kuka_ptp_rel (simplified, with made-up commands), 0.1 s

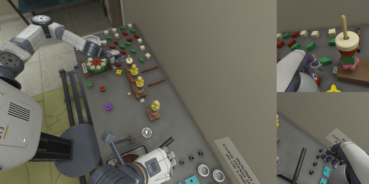R joints 100 52 -81 107 -104 78 -135, 574 -199 278, 0 0 -100, 98 20 0, 70, tips 15 5 124, 21 89 126, 4 90 126, -12 90 121, -28 92 108. L joints 32 75 -44 123 37 -75 101, 504 375 70, 19 -21 -96, -69 -73 2, 34, tips 15 -13 124, 15 -81 126, 6 -44 74, -10 -40 66, -21 -39 59. Torso joints 666. Camera 536 -194 773, 7 44 -89, 98 -18 -1

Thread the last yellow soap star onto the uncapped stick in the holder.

R: GRIP(70.0)
L: PTP_REL {A1 -0.27, A2 -2.00, A3 -0.61, A4 0.64, A5 -2.58, A6 -4.26, A7 3.48}
L: GRIP(34.7)
